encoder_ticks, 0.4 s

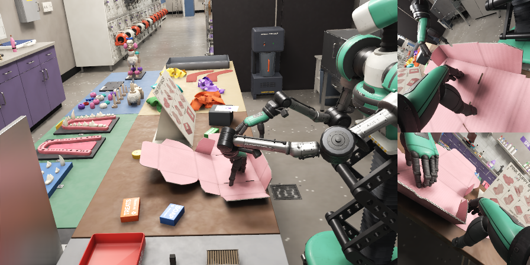R joints 10 13 -16 122 2 -74 16, 503 -133 849, 20 3 -98, 97 10 20, 82, tips 15 -2 124, 21 96 126, 4 95 125, -13 96 122, -28 96 107. L joints 64 15 -45 49 81 -90 -100, 575 82 816, 12 -6 -99, 47 88 0, 91, tips 17 5 124, 21 -101 126, 4 -102 125, -13 -102 122, -28 -101 104. Torso joints 242. Base. Camera 663 1177 1476, 4 -92 -40, -100 -2 -5
2165,2191,1866,3438,2071,1208,2230,82,15,-2,124,21,96,126,4,95,125,-13,96,122,-28,96,107,2781,2215,1539,2605,2974,1025,914,91,17,5,124,21,-101,126,4,-102,125,-13,-102,122,-28,-101,104,242,0,0,2048

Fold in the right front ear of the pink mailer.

2194,2192,1842,3426,2071,1175,2250,65,15,9,124,21,86,126,4,84,125,-13,85,122,-27,86,110,2780,2210,1534,2590,2968,1029,907,91,18,5,125,21,-100,126,4,-102,126,-12,-101,122,-28,-101,104,243,0,0,2048
